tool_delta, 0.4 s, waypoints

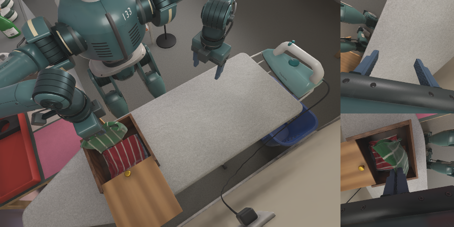R -229 482 192, 0 100 0, -50 0 86, 4. L 97 519 426, 0 100 0, 76 0 -65, 80. Base. Camera 813, -5 90 44, 100 6 0

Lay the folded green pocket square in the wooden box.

R500491566500500500501 L500500500500500500501 B500500500
